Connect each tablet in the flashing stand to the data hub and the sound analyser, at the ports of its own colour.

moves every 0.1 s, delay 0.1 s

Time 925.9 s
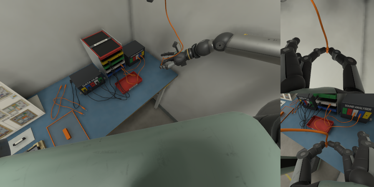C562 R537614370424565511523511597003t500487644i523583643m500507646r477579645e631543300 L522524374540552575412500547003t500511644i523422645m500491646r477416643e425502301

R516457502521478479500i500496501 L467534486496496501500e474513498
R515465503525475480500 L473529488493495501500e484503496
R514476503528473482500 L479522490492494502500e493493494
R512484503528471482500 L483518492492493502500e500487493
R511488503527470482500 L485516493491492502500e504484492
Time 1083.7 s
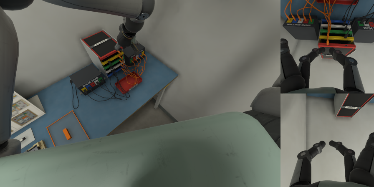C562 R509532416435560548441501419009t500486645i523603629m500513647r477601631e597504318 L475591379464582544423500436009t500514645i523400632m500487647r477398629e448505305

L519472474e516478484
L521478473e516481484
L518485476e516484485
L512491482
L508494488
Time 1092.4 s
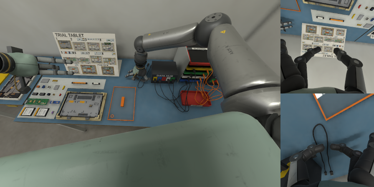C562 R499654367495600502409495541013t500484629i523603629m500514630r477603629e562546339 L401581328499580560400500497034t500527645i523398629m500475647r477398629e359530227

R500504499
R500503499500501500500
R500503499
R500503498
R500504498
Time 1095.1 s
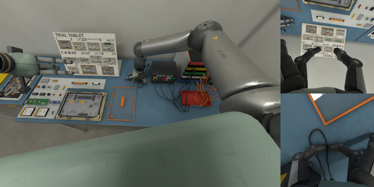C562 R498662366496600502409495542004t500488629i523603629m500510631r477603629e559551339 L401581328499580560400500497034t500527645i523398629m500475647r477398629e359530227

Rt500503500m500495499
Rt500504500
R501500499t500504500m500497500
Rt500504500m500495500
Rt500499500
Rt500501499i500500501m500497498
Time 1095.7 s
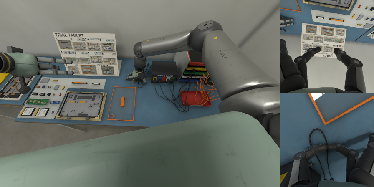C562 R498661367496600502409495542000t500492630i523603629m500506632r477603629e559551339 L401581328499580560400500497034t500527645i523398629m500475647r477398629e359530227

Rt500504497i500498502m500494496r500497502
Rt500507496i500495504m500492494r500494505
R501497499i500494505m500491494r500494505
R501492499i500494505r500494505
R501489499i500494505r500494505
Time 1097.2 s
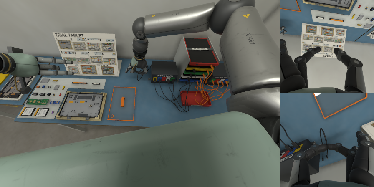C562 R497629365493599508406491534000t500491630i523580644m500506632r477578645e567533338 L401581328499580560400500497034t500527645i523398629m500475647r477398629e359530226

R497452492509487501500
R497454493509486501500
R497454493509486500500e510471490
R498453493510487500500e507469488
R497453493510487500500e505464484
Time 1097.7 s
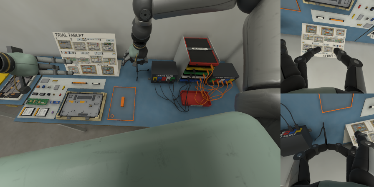C562 R495603362487597523401486506000t500491630i523578645m500506632r477577645e573517333 L401581328499580560400500497034t500527645i523398629m500475647r477398629e358530227

R497454493510487499500e504463482
R497452493510487498500
R498454493510487498500
R498453493511487498500
R496454490511488498500e502471479
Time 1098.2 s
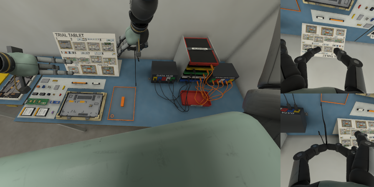C562 R493578359482591538403489479000t500491630i523578645m500506632r477577645e577500324 L401581328499580560400500497034t500527645i523398629m500475647r477398629e359530227

R492455487511489497500e496464474
R486462481509491497500e490470477
R481469475507492497500e485478483
R480480475504495498500e482484489
R480489477502497500500
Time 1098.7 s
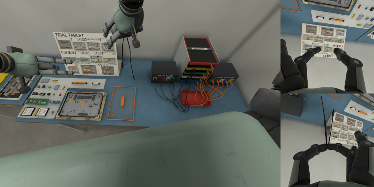C562 R485557350478584549408499460000t500491630i523578645m500506632r477577645e575484313 L401581328499580560400500497034t500527645i523398629m500475647r477398629e359530227

R485496481501499500500
R490498486
R496499492
hold
hold
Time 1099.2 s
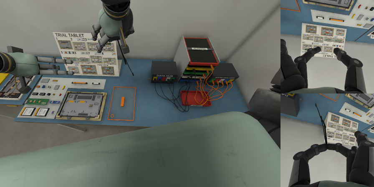C562 R479555343478584550409500459000t500491630i523578645m500506632r477577645e567480310 L401581328499580560400500497034t500527645i523398629m500475647r477398629e359530227

R502500499
R501500499
hold
hold
hold
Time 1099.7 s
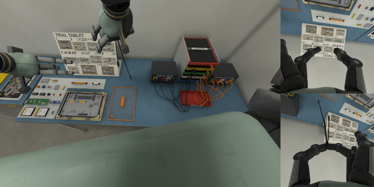C562 R479556343478584550409500459000t500491630i523578645m500506632r477577645e567480310 L401581328499580560400500497034t500527645i523398629m500475647r477398629e359530227

hold
hold
hold
hold
hold
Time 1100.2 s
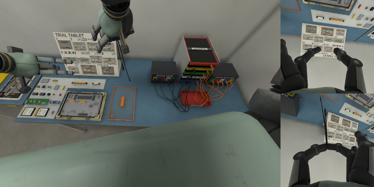C562 R479556343478584550409500459000t500491630i523578645m500506632r477577645e567480310 L401581328499580560400500497034t500527645i523398629m500475647r477398629e359530227

hold
hold
hold
hold
hold
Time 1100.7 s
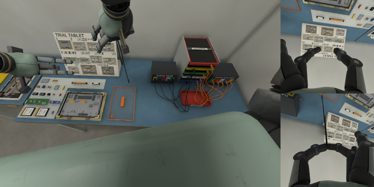C562 R479556343478584550409500459000t500491630i523578645m500506632r477577645e567480310 L401581328499580560400500497034t500527645i523398629m500475647r477398629e359530227

B499500499
B492498492
B478494479
B463490466
B453488457
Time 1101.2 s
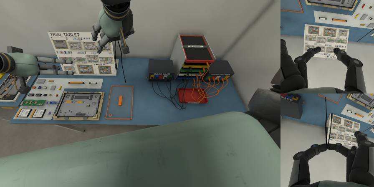C562 R479556342478584549409500459000t500491630i523578645m500506632r477577645e567480310 L402582327499580560400501497034t500527645i523398629m500475647r477398629e360529224

B448487452
B449487452
R497501502500500500500 B455489457
B467492468
B481496482
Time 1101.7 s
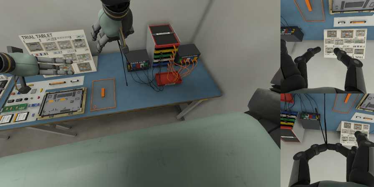C561 R478555343477583550409500459000t500491630i523578645m500506632r477577645e563480314 L401580329498580560400500497034t500527645i523398629m500475647r477398629e356530229

hold
hold
hold
hold
hold
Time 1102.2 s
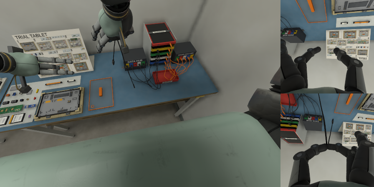C562 R479556343478584550409500459000t500491630i523578645m500506632r477577645e568480309 L401582328499580560400501497034t500527645i523398629m500475647r477398629e359529226

hold
hold
hold
hold
hold
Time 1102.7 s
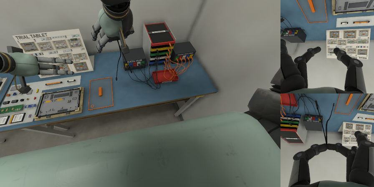C562 R479556343477584550409500459000t500491630i523578645m500506632r477577645e567480310 L401581328499580560400500497034t500527645i523398629m500475647r477398629e359530227

hold
hold
hold
hold
hold
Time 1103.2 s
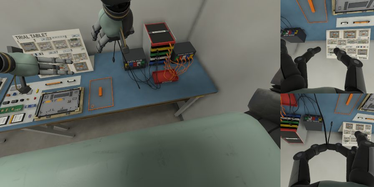C562 R479555343477584550409500459000t500491630i523578645m500506632r477577645e567480310 L401581328498580560400500497034t500527645i523398629m500475647r477398629e359530227

R501502499 L505502500500496495500
R502504499 L509505500500492489500
R502506499 L514509500499488483500
R501508499 L518513500498484477500
R501511499 L521516501497480471500
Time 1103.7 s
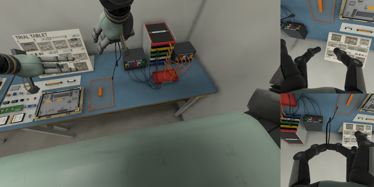C562 R479558343477584550409500459000t500491630i523578645m500506632r477577645e567481311 L406585329506580560404520482034t500527645i523398629m500475647r477398629e358531227

R501512499 L524518502495478467500
R502513499 L525519502492477466500
R502514499 L527521502490476465500
R502514499 L527521502488476465500
R501514499 L527521502487477465500
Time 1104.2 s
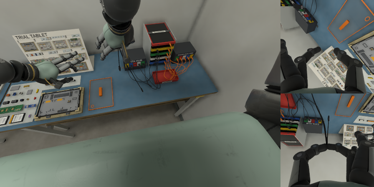C562 R479565343477584550409500459000t500491630i523578645m500506632r477577645e565483314 L419595331530577557449563442034t500527645i523398629m500475647r477398629e358537226

R501514499 L526520502485478466500
R501513499 L525520502483479468500
R502514498e495504504 L527521502480479467500e500508515
R502514499 L527520502479480468500
R502513499 L528521503477481469500
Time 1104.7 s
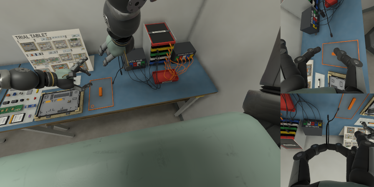C562 R479574343478584550409500459000t500491630i523578645m500506632r477577645e563486317 L434607332553568551519549415034t500527645i523398629m500475647r477398629e358540231

R502512499 L529522505476483471500
R502510499 L532522508480487477500
R501507499 L533521512486491484500e507513537
R501504499 L532518514492494491500
L528514514497497496500
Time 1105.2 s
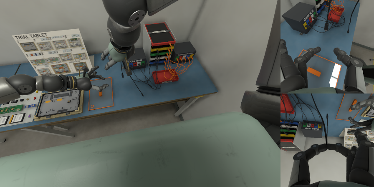C562 R479579342477584550409500459000t500491630i523578645m500506632r477577645e561489319 L450619337569558544552502415034t500527645i523398629m500475647r477398629e359544247

L521509511
L514506506
L507502502
hold
L501499499
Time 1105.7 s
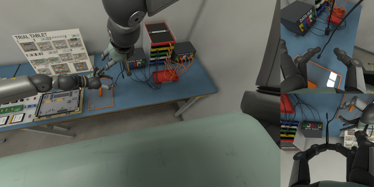C562 R479579342477584550409500459000t500491630i523578645m500506632r477577645e561489319 L458623342569557544554500416034t500527645i523398629m500475647r477398629e363548258

hold
hold
hold
hold
R502499498
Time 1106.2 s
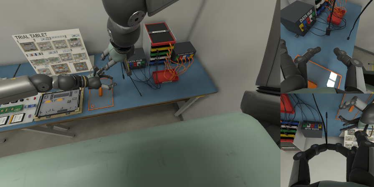C562 R479579342477584550409500459000t500491630i523578645m500506632r477577645e561489319 L458623342569557544554500416034t500527645i523398629m500475647r477398629e363548258

hold
R502499499
hold
hold
hold
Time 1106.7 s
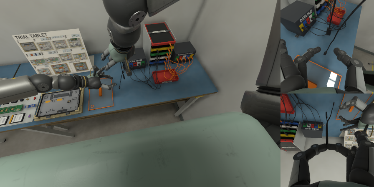C562 R479579342477584550409500459000t500491630i523578645m500506632r477577645e561489319 L458623342569557544554500416034t500527645i523398629m500475647r477398629e363548258

hold
hold
hold
hold
hold
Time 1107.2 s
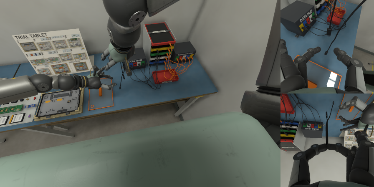C562 R479579342477584550409500459000t500491630i523578645m500506632r477577645e561489319 L458623342569557544554500416034t500527645i523398629m500475647r477398629e363548258

hold
hold
hold
hold
hold
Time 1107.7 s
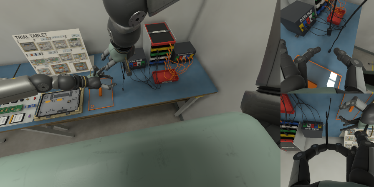C562 R479579342477584550409500459000t500491630i523578645m500506632r477577645e561489319 L458623342569557544554500416034t500527645i523398629m500475647r477398629e363548258

hold
hold
hold
hold
hold
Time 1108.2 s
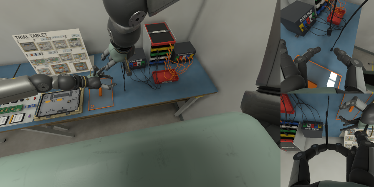C562 R479579342477584550409500459000t500491630i523578645m500506632r477577645e561489319 L458623342569557544554500416034t500527645i523398629m500475647r477398629e363548258

hold
hold
hold
hold
hold
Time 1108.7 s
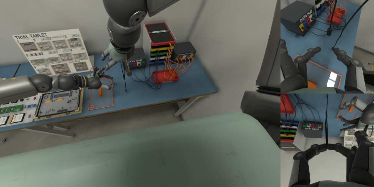C562 R479579342477584550409500459000t500491630i523578645m500506632r477577645e561489319 L458623342569557544554500416034t500527645i523398629m500475647r477398629e363548258

hold
hold
hold
hold
hold
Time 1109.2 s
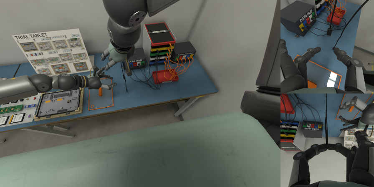C562 R479579342477584550409500459000t500491630i523578645m500506632r477577645e561489319 L458623342569557544554500416034t500527645i523398629m500475647r477398629e363548258

hold
hold
hold
hold
hold
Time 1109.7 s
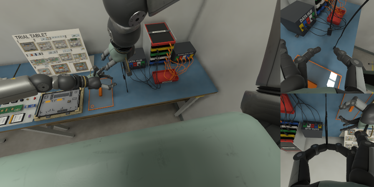C562 R479579342477584550409500459000t500491630i523578645m500506632r477577645e561489319 L458623342569557544554500416034t500527645i523398629m500475647r477398629e363548258

hold
hold
hold
hold
hold
L507498504500503500500
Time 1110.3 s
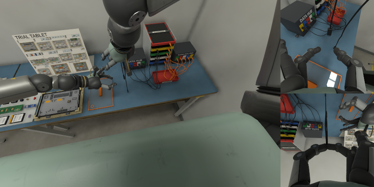C562 R479579342477584550409500459000t500491630i523578645m500506632r477577645e561489319 L458623342569557544554500416034t500527645i523398629m500475647r477398629e363548258

L514497508500505500500
L520497511500505501500
L523498511500505501500
L524498511500503500500e514499526
L523498510e514499524
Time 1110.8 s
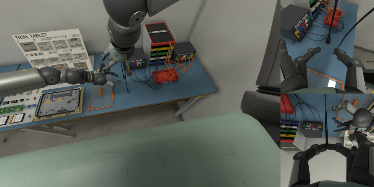C562 R479579342477584550409500459000t500491630i523578645m500506632r477577645e561489319 L467622347572558538546500411034t500527645i523398629m500475647r477398629e367548267

L519499508
L514500505
L507499502
L503499500
hold
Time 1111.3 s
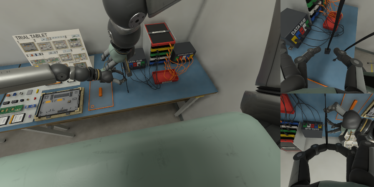C562 R479580342477584550409500459000t500491630i523578645m500506632r477577645e561489319 L474623351573557538546500411034t500527645i523398629m500475647r477398629e371548275

hold
Lt500499500m500502500
L502499500t500495500m500505500
hold
Lm500505500
Lt500495500m500505500
Lt500495500m500505500
Lm500505500
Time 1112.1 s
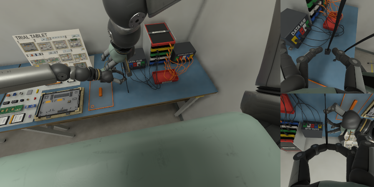C562 R479580342477584550409500459000t500491630i523578645m500506632r477577645e561489319 L474623351572557538546500411023t500522645i523398629m500481647r477398629e372549276

Lt500495500m500505500
Lt500496500m500505500
L501500499t500496500m500505500
Lt500493497i500500501m500512495
Lt500478489i500503503m500534480r500503502
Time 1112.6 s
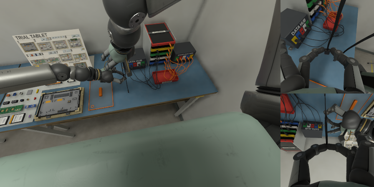C562 R479580342477584550409500459000t500491630i523578645m500506632r477577645e561489319 L474623351573557538546500411013t500517645i523398629m500486647r477398629e372549276

Lt500466478i500506505m500548460r500506505
Lt500463474i500506505m500551454r500506505
Lt500463475i500506505r500506505
Lt500464476i500506505r500506505
Lt500465477i500507505r500507505
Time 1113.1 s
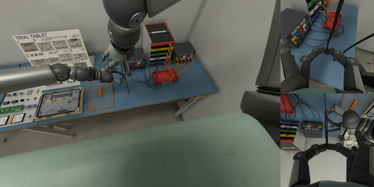C562 R479580342477584550409500459000t500491630i523578645m500506632r477577645e561489319 L474623351572557538546500411008t500514643i523404634m500488646r477404634e372549276

Li500507505r500507505
R502500500
R507503504501496501500 L501498499500500501500i500505503r500504503
R514507509502492502500 L501498499499500502500
R523511516503489503500 L502497499498500503500r500501500
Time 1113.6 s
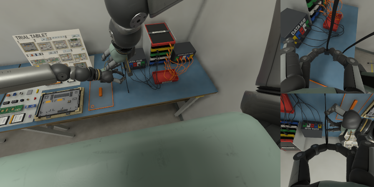C562 R480580343476583550410500457000t500491630i523578645m500506632r477577645e563490320 L474623351572558538546500411008t500514643i523412640m500488646r477412640e372548276

R529514521504486504500 L502497499498500503500i500503501r500499499
R531516523505484505500e567537502 L502497499498500504500
R531517524506483505500m500491494e569542495 L502496499498500504500i500503502m500552454
R529516523507484505500t500500498i500507497m500498496r500507497e564544490 L501496499499500504500i500505502
R526514520506486504500t500488500i500514492m500512499r500514493 L500496499499500503500
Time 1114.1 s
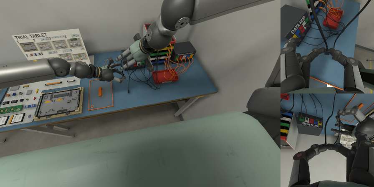C562 R493588355457577547424498435000t500491630i523578645m500506632r477577645e594506322 L474621351568563536547500412008t500514643i523417643m500488646r477416643e372545277

R520510515505489503500t500480500i500519489m500521499r500518489 L500497499499500502500i500502501
R513506510504492502500t500480501m500521500 L500498499499500502500i500502501
R506503505t500486501i500512491r500512491
R501500501i500508494m500506500r500509493
R503495502
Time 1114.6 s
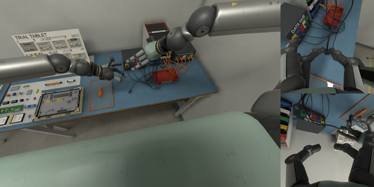C562 R502593363445571544437499422034t500473630i523597634m500526630r477596634e612520316 L474620351566567535547500412008t500514643i523421645m500488646r477416643e373543279

R508491505
R515487509t500500499
R520484512
R522481514
R523480516
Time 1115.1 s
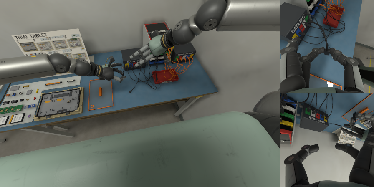C562 R508588367445571544437500422039t500470629i523601630m500527630r477602629e617521312 L474620351566567535547500412008t500514643i523422645m500488646r477416643e373543279

R521481515e510498489
R518483513e507496491
R513488508
R508492505500500500500
R504495502
